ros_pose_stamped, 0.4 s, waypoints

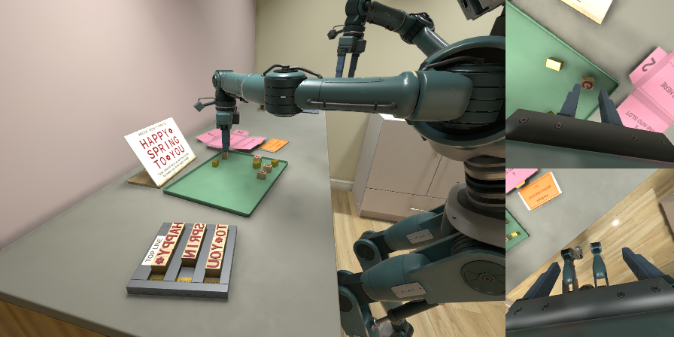R 394 -136 277, 0 0 -100, 0 -100 0, 110. L 621 243 52, 0 0 -100, 63 -78 1, 33. Base. Camera 60 784 338, 57 -70 -43, -77 -64 3
right_pose: {position: {x: 0.3937, y: -0.1356, z: 0.2768}, orientation: {x: 1.000, y: 0.000, z: 0.000, w: 0.000}}
right_gripper: {position: 0.1100}
left_pose: {position: {x: 0.6213, y: 0.2425, z: 0.0521}, orientation: {x: 0.942, y: 0.335, z: 0.000, w: 0.003}}
left_gripper: {position: 0.0328}
base: {forward: 0.0000, left: 0.0000, turn_left: 0.000}

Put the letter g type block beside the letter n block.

left_pose: {position: {x: 0.6184, y: 0.2467, z: 0.0433}, orientation: {x: 0.944, y: 0.331, z: 0.001, w: 0.003}}
base: {forward: -0.0002, left: -0.0001, turn_left: 0.000}
